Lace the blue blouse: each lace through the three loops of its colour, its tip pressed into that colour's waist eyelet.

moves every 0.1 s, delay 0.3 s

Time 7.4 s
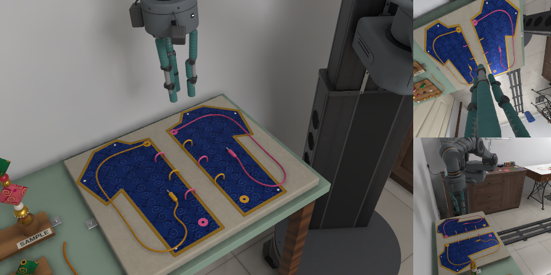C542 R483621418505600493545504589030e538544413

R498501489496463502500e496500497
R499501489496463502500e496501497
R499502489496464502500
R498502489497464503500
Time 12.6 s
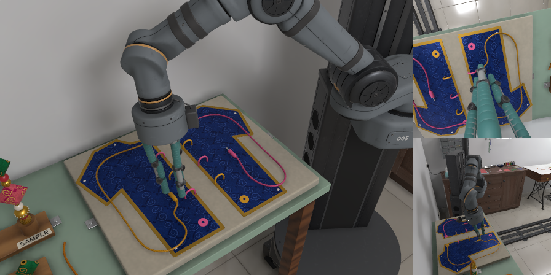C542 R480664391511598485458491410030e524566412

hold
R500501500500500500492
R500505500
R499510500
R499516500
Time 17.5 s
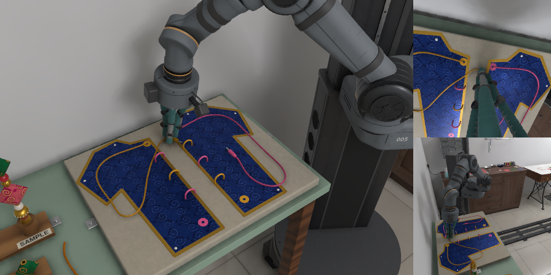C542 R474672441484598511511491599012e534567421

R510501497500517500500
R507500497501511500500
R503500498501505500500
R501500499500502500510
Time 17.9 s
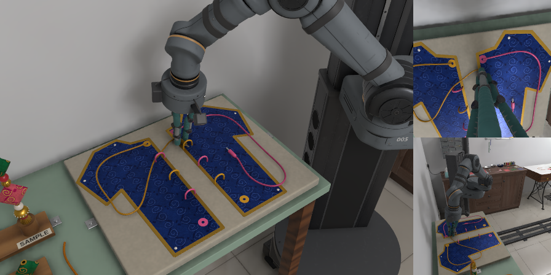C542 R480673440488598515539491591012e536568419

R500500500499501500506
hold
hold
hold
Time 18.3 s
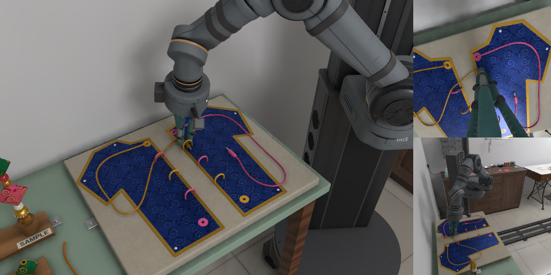C542 R482673439490598517549490587013e537568418

R500495500499500499500
R500491501497502498500
R499488501496509499500
R499488500496517501500
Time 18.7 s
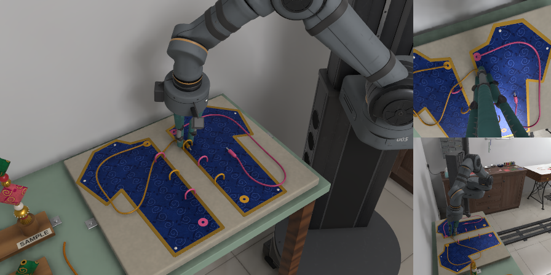C542 R482673439490598516549491587018e537568418

R500491499497518501500
R501495500498515501500
R499498501499509501500
R500499500500504501500
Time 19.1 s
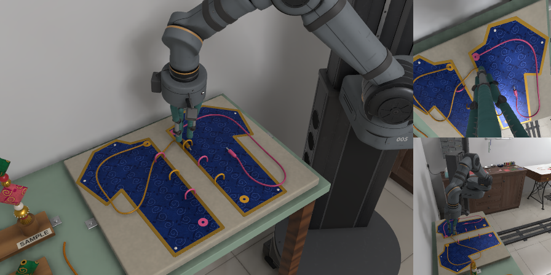C542 R482668439492599512563495577018e537566420

R500499500500502500500
hold
hold
hold
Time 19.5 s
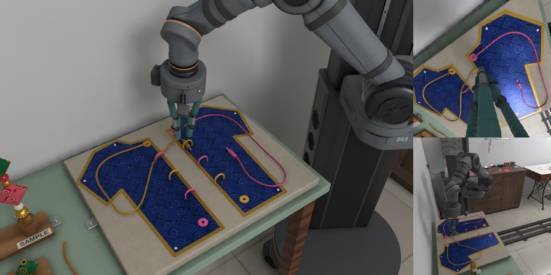C542 R482667439493599512572497569018e537566420

R502500497499506500496
R504501494497513500500
R506501491496521500500
R507500489495527500500
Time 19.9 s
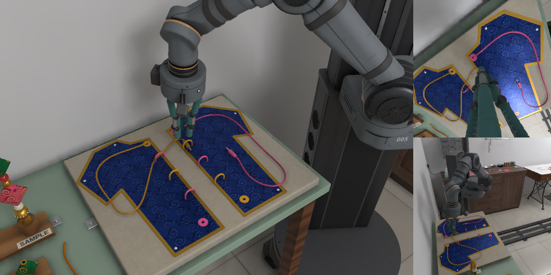C542 R482666439493599511573497568018e537566420

R507499487494529500500
R507500487494529499500
R507503489495526498500
R506507491496522498500
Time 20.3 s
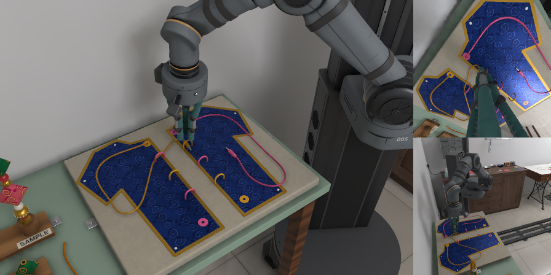C542 R484667436496600508589500545014e538566419

R503513495498514499500
R501517499
R499514501500501500500
R499508501500500500486
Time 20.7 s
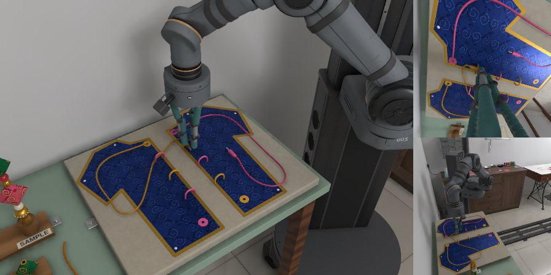C542 R487669431499600500600501505014e537568419

hold
R500501500
hold
hold
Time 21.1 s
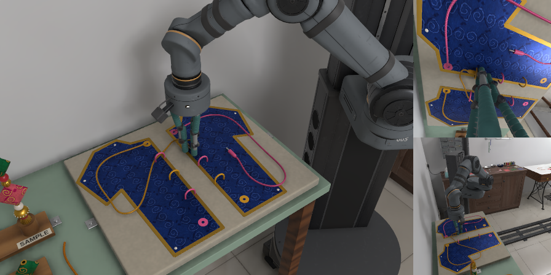C542 R487674431500600500600500502014e536570420

hold
hold
hold
hold
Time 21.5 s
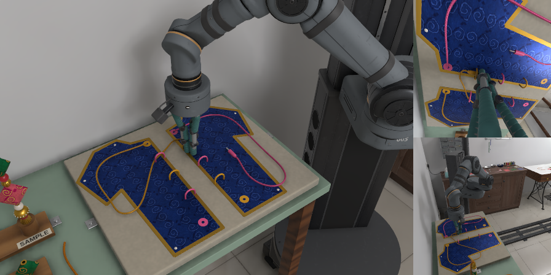C542 R487674431500600500600500503004e536570420

R502499496500501500500
R504498491500504500500
R504496486500510500500
R501496483500516500500
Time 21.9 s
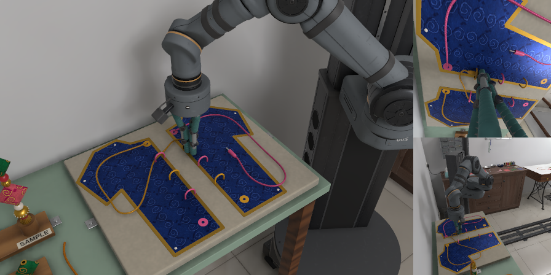C542 R487674431500600500600500502004e536570420

R494497483500516500500
R488499484500512500500
R485501487500504500500
R485502490500496500500
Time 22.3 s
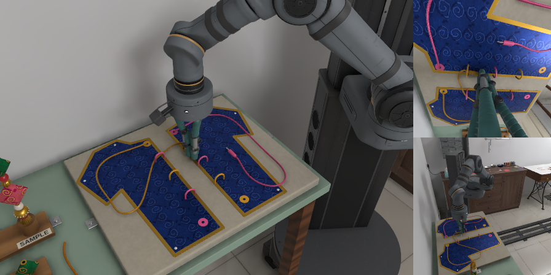C542 R488672425500600500599500485003e538569416

R491503496499493500500
R496504501499494501510
R500503502500497501508
hold
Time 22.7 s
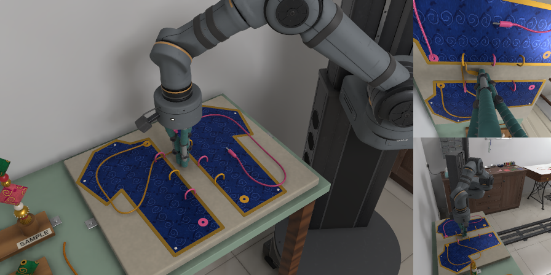C542 R482673419500600500599500484003e533572413

R500500500
R500499501500499500508
R500497500501494500500
R500494499502488500500
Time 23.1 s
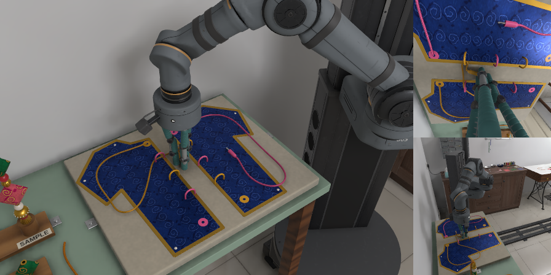C542 R482674420500600500599500486014e533572414

R499491500503480501500
R499490502504475501500
R498492505505473500500
R497494506506472500500
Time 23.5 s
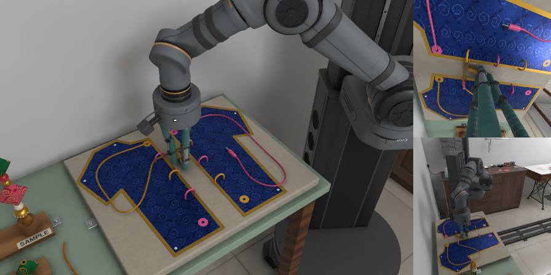C542 R481671420499600503600501504022e534571413

R496495508506472500500
R496494508506472499500
R496495508506473498500
R495496508506474498500
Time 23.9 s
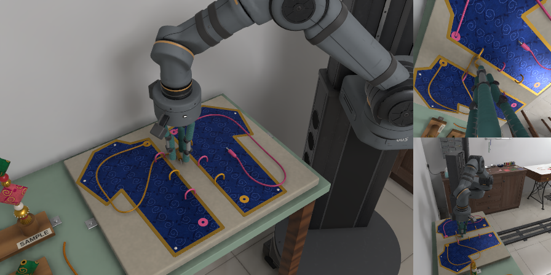C542 R480668423495599510590500544022e536568411

R496496506504480498500
R498497504503486499500
R499499502502492500500
R500499500501497500500
